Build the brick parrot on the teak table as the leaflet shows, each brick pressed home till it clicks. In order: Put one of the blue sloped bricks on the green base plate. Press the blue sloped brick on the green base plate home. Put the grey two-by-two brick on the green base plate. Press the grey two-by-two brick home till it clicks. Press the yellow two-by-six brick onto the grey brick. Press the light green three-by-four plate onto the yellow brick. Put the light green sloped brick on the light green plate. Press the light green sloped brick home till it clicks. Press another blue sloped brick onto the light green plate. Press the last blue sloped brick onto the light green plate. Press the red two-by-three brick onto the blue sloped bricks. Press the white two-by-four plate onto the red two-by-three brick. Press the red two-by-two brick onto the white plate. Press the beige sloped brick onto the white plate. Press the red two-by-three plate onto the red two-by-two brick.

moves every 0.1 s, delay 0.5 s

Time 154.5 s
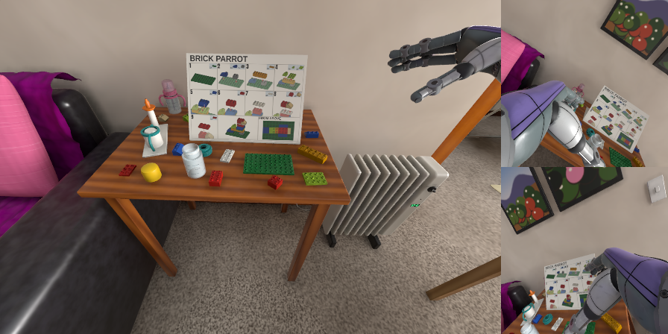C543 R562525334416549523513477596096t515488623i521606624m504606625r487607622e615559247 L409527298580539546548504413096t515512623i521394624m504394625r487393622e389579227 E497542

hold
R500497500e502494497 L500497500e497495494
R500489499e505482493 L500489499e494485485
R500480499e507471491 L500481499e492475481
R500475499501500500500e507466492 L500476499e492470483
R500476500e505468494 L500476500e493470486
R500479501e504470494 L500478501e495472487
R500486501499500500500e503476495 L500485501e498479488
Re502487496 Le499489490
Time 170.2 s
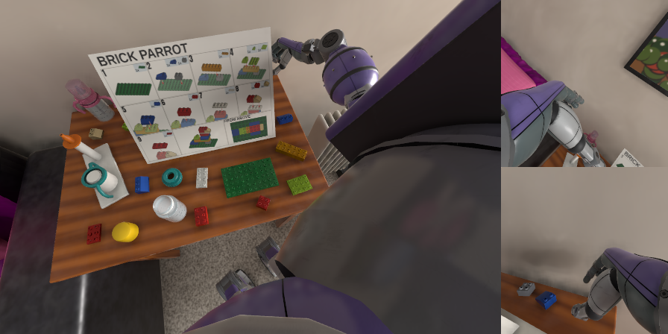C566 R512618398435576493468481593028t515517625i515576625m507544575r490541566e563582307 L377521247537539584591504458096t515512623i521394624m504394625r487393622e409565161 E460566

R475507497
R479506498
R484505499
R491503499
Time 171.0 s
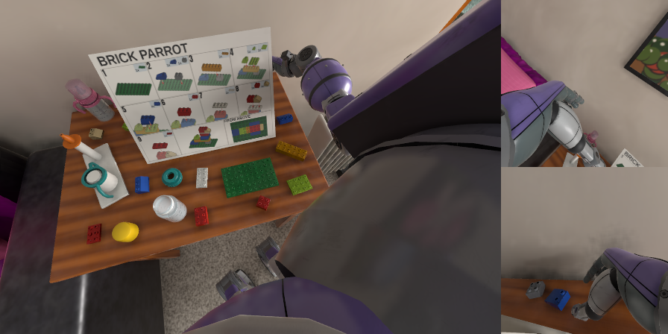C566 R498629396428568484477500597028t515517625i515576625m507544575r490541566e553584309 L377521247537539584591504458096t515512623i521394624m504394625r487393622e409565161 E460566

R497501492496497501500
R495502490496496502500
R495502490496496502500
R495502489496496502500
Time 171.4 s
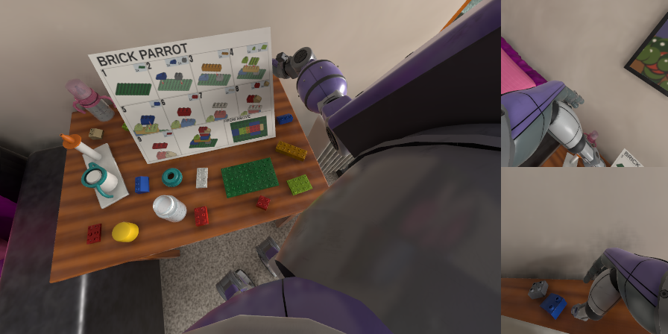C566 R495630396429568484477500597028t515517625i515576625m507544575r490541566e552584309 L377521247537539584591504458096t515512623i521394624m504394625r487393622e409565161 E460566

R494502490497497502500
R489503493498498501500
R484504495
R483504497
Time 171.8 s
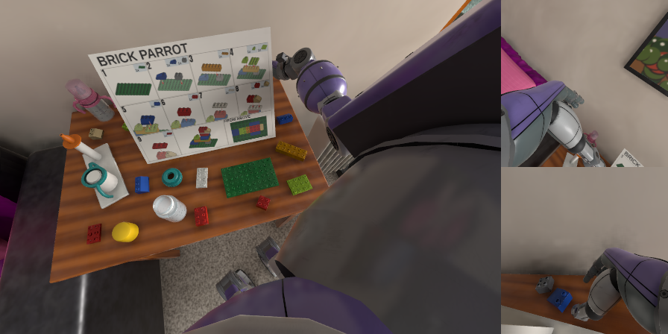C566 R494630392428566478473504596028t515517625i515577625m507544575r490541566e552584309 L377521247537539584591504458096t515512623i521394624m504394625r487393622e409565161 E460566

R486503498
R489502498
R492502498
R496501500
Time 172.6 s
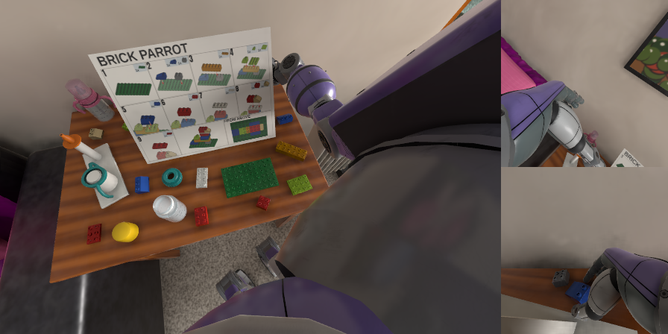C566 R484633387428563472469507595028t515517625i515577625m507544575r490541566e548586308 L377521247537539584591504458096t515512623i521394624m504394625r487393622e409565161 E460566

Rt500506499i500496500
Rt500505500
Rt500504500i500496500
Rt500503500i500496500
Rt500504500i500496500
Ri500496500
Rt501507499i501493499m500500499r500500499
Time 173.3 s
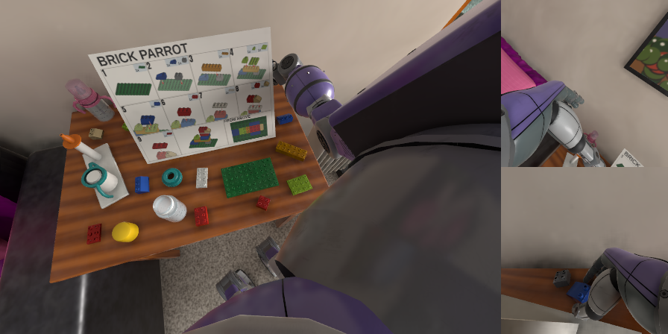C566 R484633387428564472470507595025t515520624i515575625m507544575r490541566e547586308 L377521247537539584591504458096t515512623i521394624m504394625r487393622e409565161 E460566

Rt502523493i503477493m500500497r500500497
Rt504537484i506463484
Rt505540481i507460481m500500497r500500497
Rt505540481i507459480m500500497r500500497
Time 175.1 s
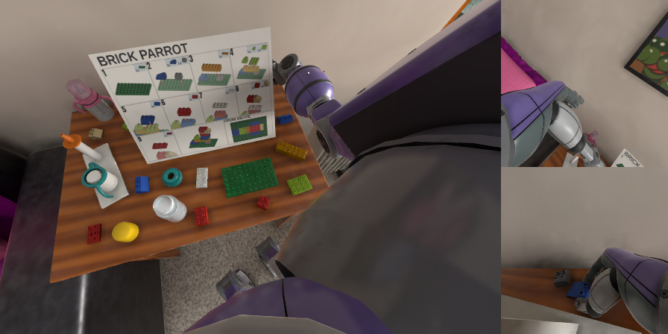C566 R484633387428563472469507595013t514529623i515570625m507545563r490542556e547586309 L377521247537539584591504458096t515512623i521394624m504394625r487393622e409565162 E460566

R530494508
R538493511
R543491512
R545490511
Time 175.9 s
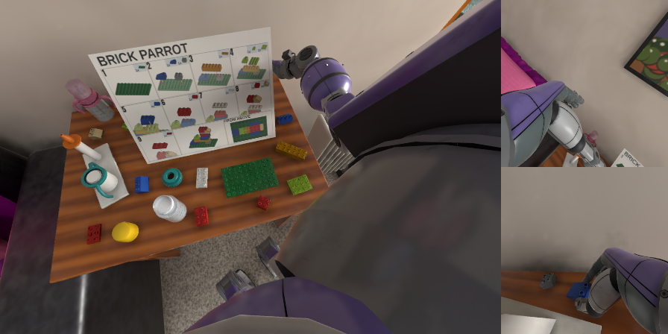C566 R499629391428563472470507595014t514529623i515570625m507545563r490543556e553583310 L377521247537539584591504458096t515512623i521394624m504394625r487393622e409565161 E460566

R541494468
R541494465500498500500
R539495460499498500500
R534494457499498500500
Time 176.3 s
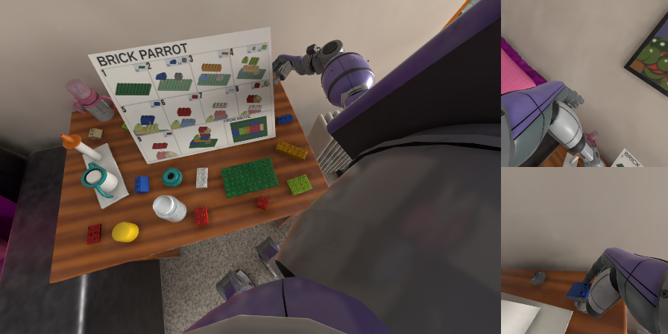C566 R517625389428564472469507595014t514529623i515570625m507545563r490543556e564581308 L377521247537539584591504458096t515512623i521394624m504394625r487393622e409565161 E460566

R529495453
R524495449499498500500
R514495446
R505495446500498501500t507538482m500500499r500501499
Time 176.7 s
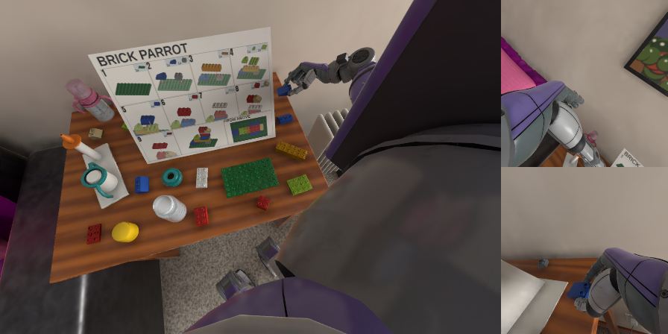C566 R532623376429564471467507594014t514529623i515570625m507545563r490543556e575582297 L377521247537539584591504458096t515512623i521394624m504394625r487393622e409565161 E460566

R495496446500498501500
R485497446499498501500
R476498450499498500500
R469499453
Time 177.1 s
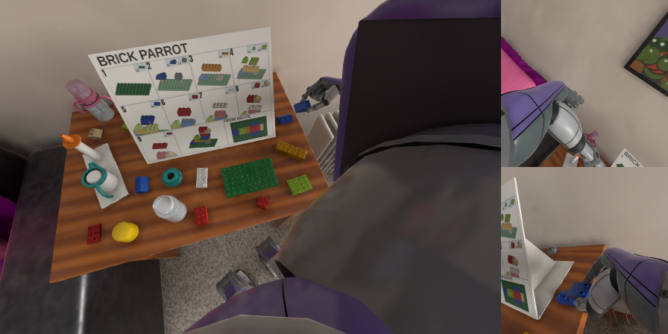C566 R544620356430565469465508593014t514529623i515570625m507545563r490543556e586582278 L377521247537539584591504458096t515512623i521394624m504394625r487393622e409565162 E460566

R463499457500498501500
R459500461500498501500
R457500467499498500500e500492480
R453501469499498500500e510486490
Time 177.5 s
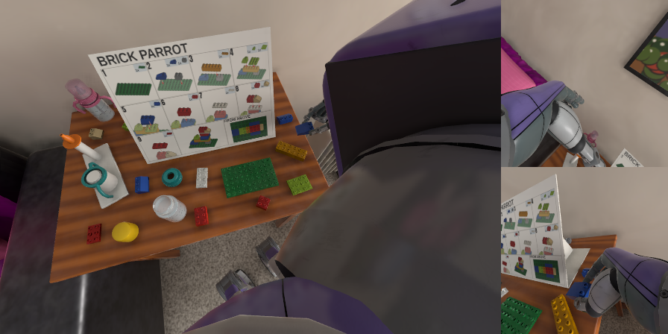C566 R541619333431565467463507593014t516529624i515570625m507545562r490544555e589582256 L377521247537539584591504458096t515512623i521394624m504394625r487393622e409565162 E460566

R452502473500498501500e504494495
R449503475500498501500e498502499
R449504479e490510502
R451505483500499500500e488513506
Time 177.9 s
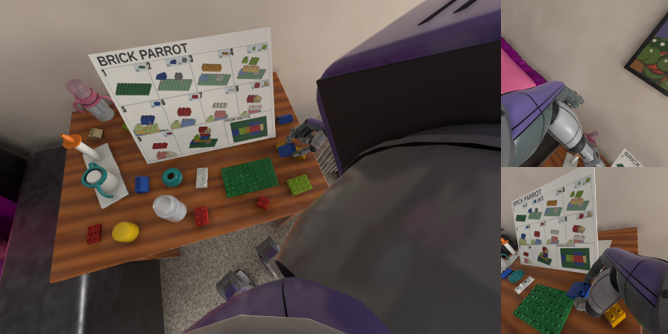C566 R525618315432565466461508592014t516529624i515570625m507545562r490544555e584582239 L377521247537539584591504458096t515512623i521394624m504394625r487393622e409565162 E460566

R459509488500499500500e487514509
R467513491500498500500e491512512
R481517495e495507510
R494518499e499503506
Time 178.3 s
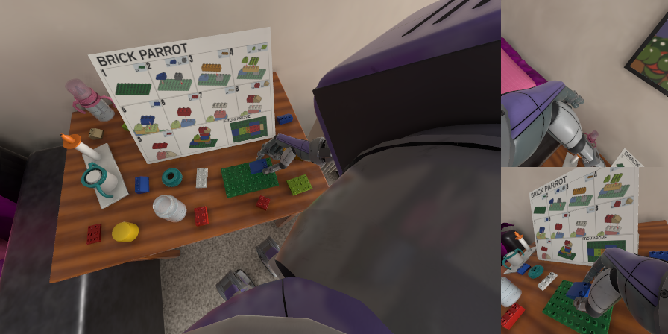C566 R503619303433564463458508591014t516529624i515570625m507545562r490544555e586579236 L377521247537539584591504458096t515512623i521394624m504394625r487393622e409565162 E460566

R500512500t504538482e500500502
hold
hold
hold
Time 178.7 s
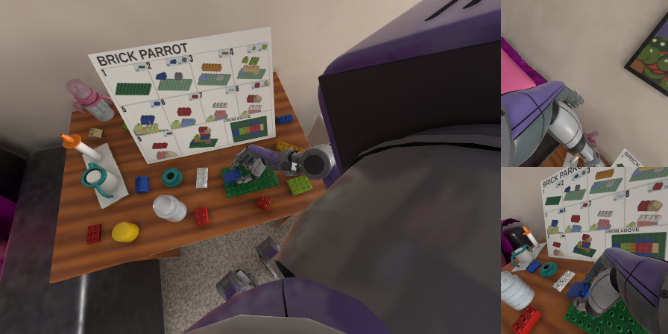C566 R487624298434564462456508590014t516529624i515570625m507545562r490544555e581584239 L377521247537539584591504458096t515512623i521394624m504394625r487393622e409565161 E460566

R501503502500498500500
R501505504500495500500
R500506503
R499505501
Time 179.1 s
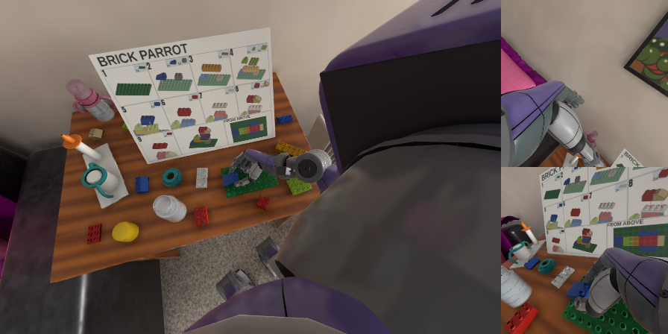C566 R486628298434564462456508590014t516529624i515570625m507545562r490544555e580585241 L377521247537539584591504458096t515512623i521394624m504394625r487393622e409565162 E460566

R500503499
hold
R501501499
R501501500
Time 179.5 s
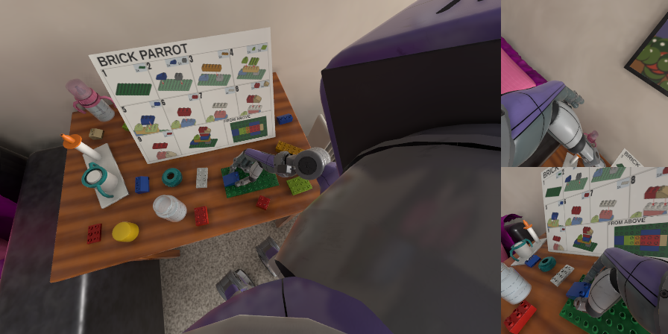C566 R487630299435564459453508588014t516529624i515570625m507545562r490544555e581586244 L377521247537539584591504458096t515512623i521394624m504394625r487393622e409565162 E460566

R501501501
hold
R500501501
R499502501
R500505500
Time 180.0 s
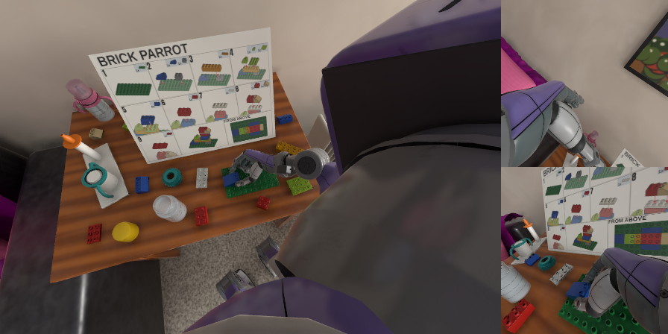C566 R487631299435564459452508588014t516529624i515570625m507545562r490544555e582586245 L377521247537539584591504458096t515512623i521394624m504394625r487393622e409565162 E460566

R500508500t503538482
R500511500
R500514499
R500514499t504540481i507460481
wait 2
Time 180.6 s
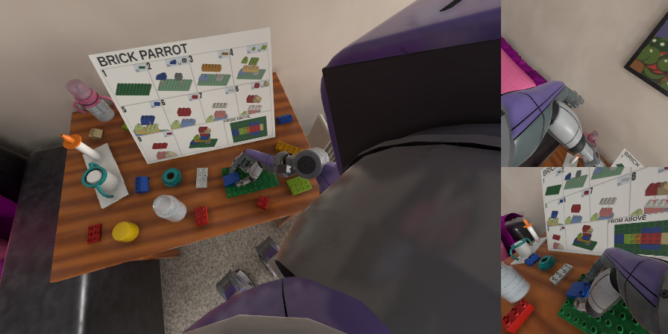C566 R487631299435564459452508588014t516528624i515569625m507545562r490544555e582586246 L377521247537539584591504458096t515512623i521394624m504394625r487393622e409565162 E460566

R499511498
R499505498
R499499498
R499499499
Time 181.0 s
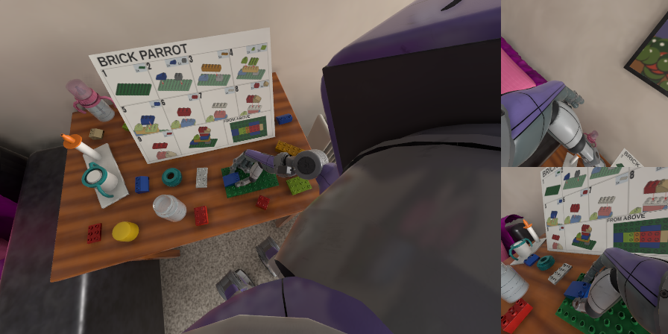C566 R487632300434563460452506588014t518527624i517567624m507545562r490544555e582586247 L377521247537539584591504458096t515512623i521394624m504394625r487393622e409565162 E460566

R500500499
hold
hold
R500500500t504531488i506469488
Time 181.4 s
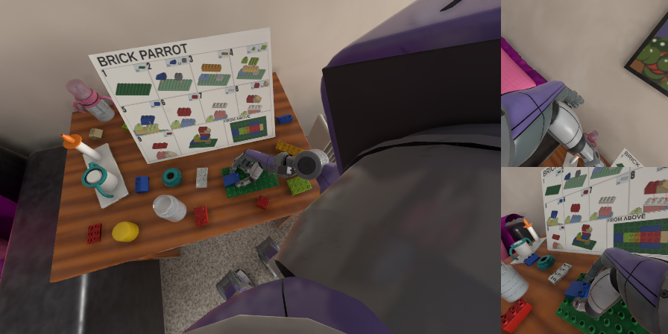C566 R487632299435564459452507588014t517527624i516568624m507545562r490543555e582586246 L377521247537539584591504458096t515512623i521394624m504394625r487393622e409565162 E460566

Rt501511497i502489497
Rt500499500i500501500
R500499500t500499500i500501500
Rt500499500i500502500
R499498500t501499500i500502500
R499493500t500494500i500507501m500499502r500499502
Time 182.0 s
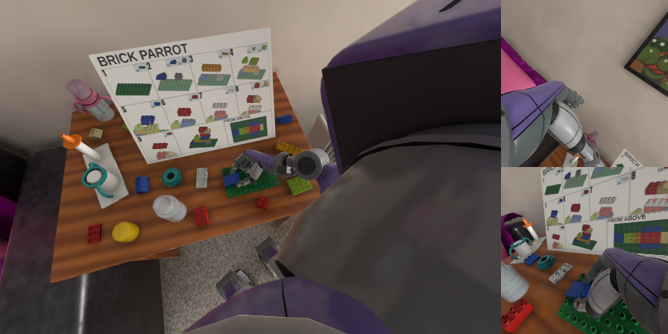C566 R487631299435564459453508588015t516527624i515568624m507545562r490543555e582586246 L377521247537539584591504458096t515512623i521394624m504394625r487393622e409565162 E460566

R500488500t500491500i500508501m500499506r500498506
R501486500t499493500i500506501m500498507r500498507
R500486500501500499500t500498500i501501500m500499507r500498507
R497490500505500495500i501497500m499500506r500499505
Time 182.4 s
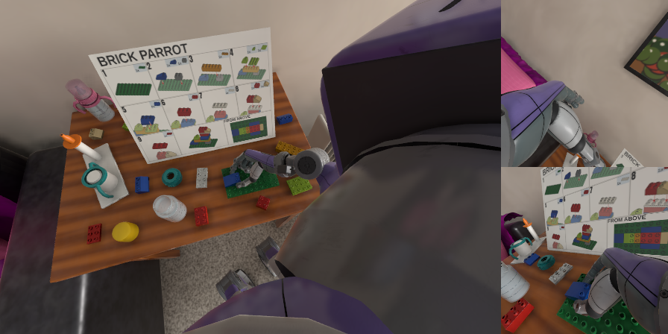C566 R487631299435564459452508588018t515525624i515571624m507545562r490543555e582586245 L377521247537539584591504458096t515512623i521394624m504394625r487393622e409565162 E460566

R494495501509500490500i500497500
R493497502510501487500m500501503r500500502e485509492
R494497502511502487500e488507496
R494497502512501487500e490506499
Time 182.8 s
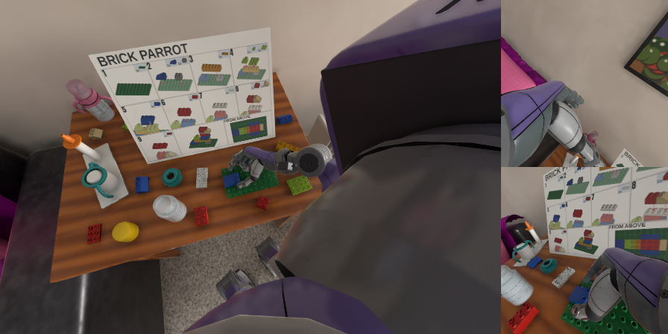C566 R487626299436565459453508588029t515517624i515578625m507543569r490541561e582585245 L377521247537539584591504458096t515512623i521394624m504394625r487393622e409565162 E460566

R494497502511501487500e489507501
R494498502511501487500e488507502
R493498502511501487500e488508503
R494498501511501487500e488508505
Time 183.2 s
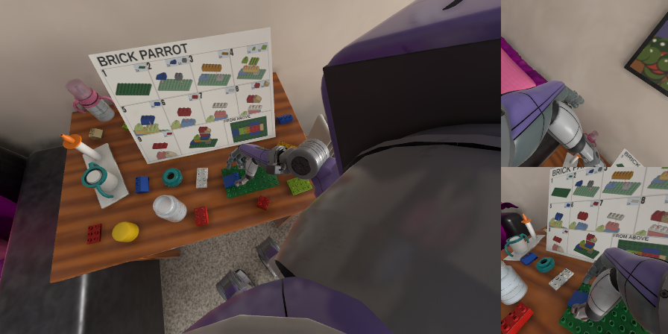C566 R485624300446578469454504589026t515518624i515576625m506543574r490540566e578587242 L377521247537539584591504458096t515512623i521394624m504394625r487393622e409565162 E460566

R494498501511501487500e488508507
R493498502512501487500e487508509
R493498502512501487500e487508511
R494499502511501487500e486509513
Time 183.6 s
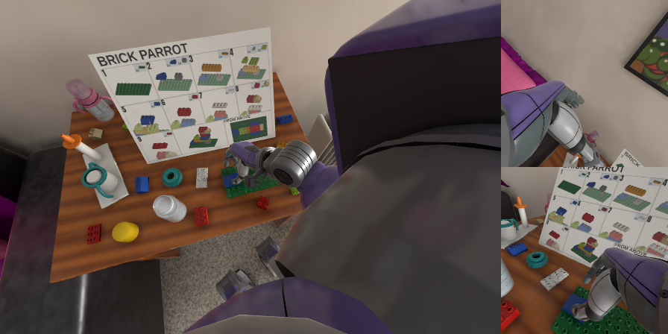C566 R483624301462591484456497590027t515518624i515575625m507544574r490540566e573590242 L377521247537539584591504458096t515512623i521394624m504394625r487393622e409565162 E460566

R494500502510501488500e487508515
R496507501507501493500e496504515
R499514500e504500510
R500515500
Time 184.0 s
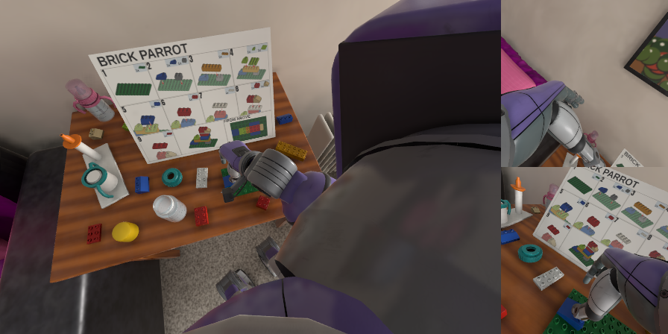C566 R481623302480598501456490589027t515518624i515575625m507544574r490540566e568594245 L377521247537539584591504458096t515512623i521394624m504394625r487393622e409565162 E460566

R500511500
R501512500
R501514501
R502512501500500499500t498496502
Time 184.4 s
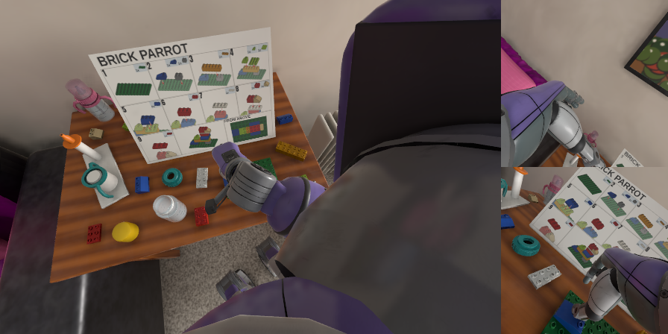C566 R480625303493599514456485589027t515518624i515575625m507544574r490540566e564596250 L377521247537539584591504458096t515512623i521394624m504394625r487393622e409565161 E460566

R502510501
R502504502t497493502
R502499502t497492502
R502491502t496491502
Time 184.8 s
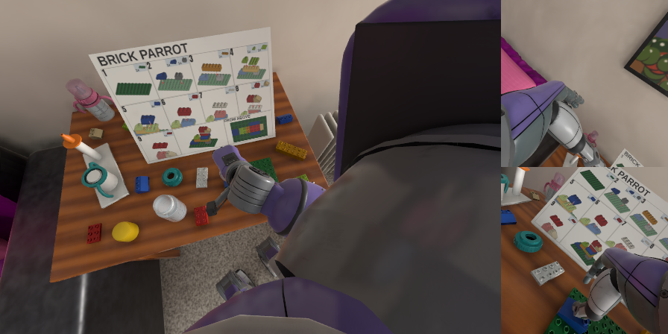C566 R479627303493599513456485589023t517522623i515575625m507544574r490540566e565596252 L377521247537539584591504458096t515512623i521394624m504394625r487393622e409565162 E460566

R501485500t497493501
R500482500t500500499e500501510
R499484500t501503499e499501512
R500490501
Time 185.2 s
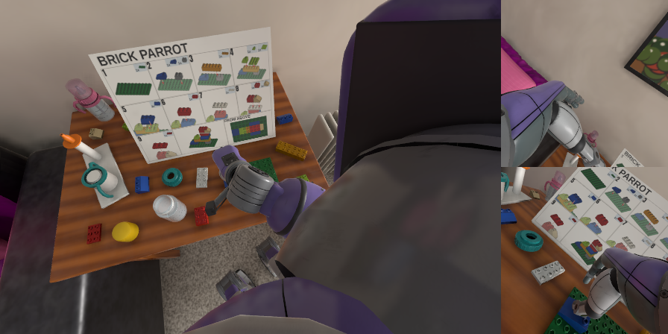C566 R479627303494599512456486589022t517522624i515575625m507544574r490540566e564596251 L377521247537539584591504458096t515512623i521394624m504394625r487393622e409565162 E460566

Rt501502500
hold
L500500500
R500499500
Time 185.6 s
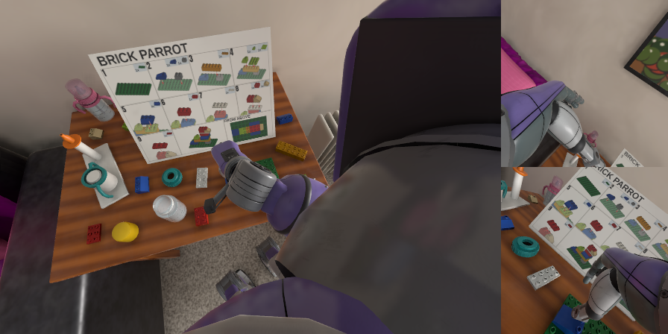C566 R480620303494599513456485589028t514516625i515575625m507544574r490540566e564597254 L377521247537539584591504458096t515512623i521394624m504394625r487393622e409565162 E460566

R500489500
R498479500
R487473504e475509518
R474470510e461511541
R466468516e449509549
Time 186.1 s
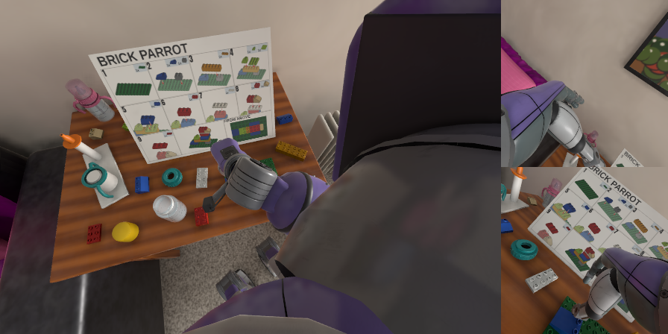C566 R480619303494599513456485589027t515518625i515575625m507544574r490540566e563597254 L377521247537539584591504458096t515512623i521394624m504394625r487393622e409565162 E460566

R463468519e441504539
R463468521e439499529
R464467522e442493526
R466465525
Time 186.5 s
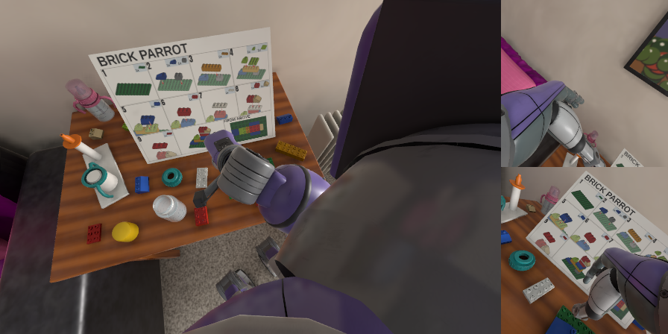C566 R476610305493599513456485588027t515518625i515575625m507544574r490540566e558599258 L377521247537539584591504458096t515512623i521394624m504394625r487393622e409565162 E460566

R469466527
R472465530
R475464532
R479464534e471472536
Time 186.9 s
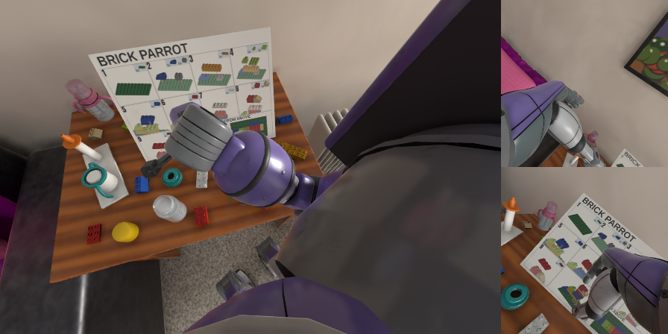C566 R460596313494599513456485589027t515518625i515575625m507544574r490540566e534601274 L377521247537539584591504458096t515512623i521394624m504394625r487393622e409565162 E460566

R483464537e480469542
R491466539e485471536
R498467541e489473531
R506469542e502472537
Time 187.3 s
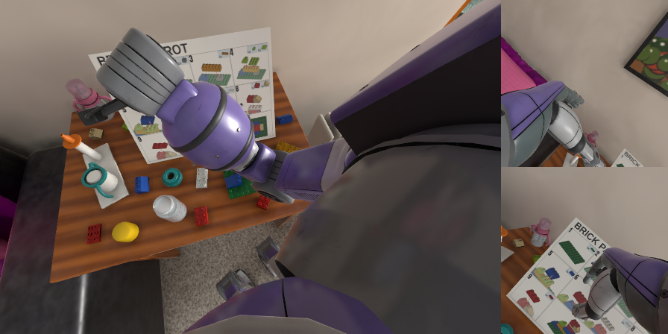C566 R447581325494599513456486589027t515518625i515575625m507544574r490540566e512594285 L377521247537539584591504458096t515512623i521394624m504394625r487393622e409565162 E460566

R513471543501500501500e518471544
R523477542503500504500e534479540
R530482540506499508500e540492527
R535488536508499508500
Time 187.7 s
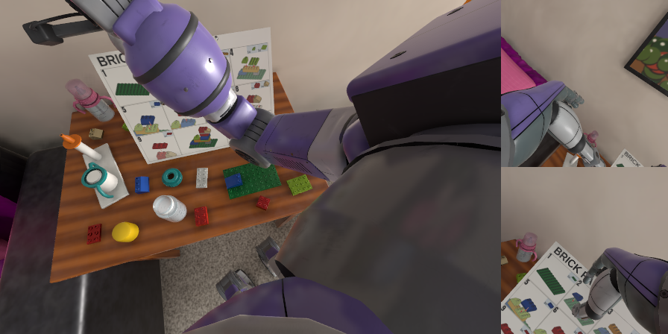C566 R441564343494599513456486589027t515518625i515575625m507544574r490540566e500578304 L377521247537539584591504458096t515512623i521394624m504394625r487393622e409565161 E460566

R540493534508499506500
R543499532506499502500
R545503530503499500500
R546508528497498504500
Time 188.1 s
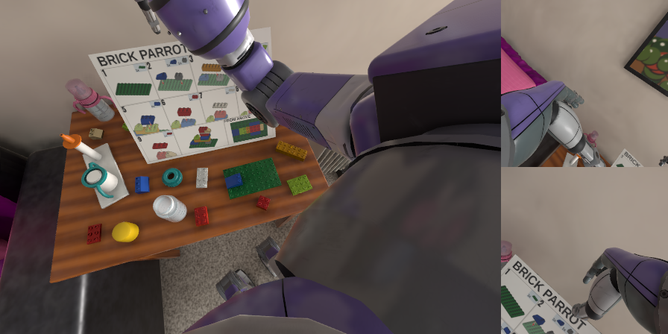C566 R448555359491598516456482588027t515518625i515575625m507544574r490540566e508570318 L377521247537539584591504458096t515512623i521394624m504394625r487393622e409565161 E460566

R548512527491497509500
R549516524489497512500
R549519522488497514500
R547523520489496514500
